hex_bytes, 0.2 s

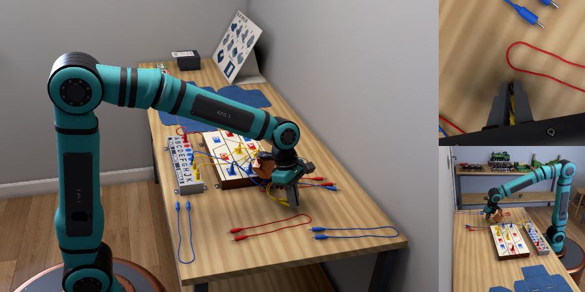R 228 779 992, 23 96 -18, -60 0 -80, 7. Camera 1604, 0 51 86, 100 -1 0

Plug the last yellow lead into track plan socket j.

7F78078237FE7F07F6FEF
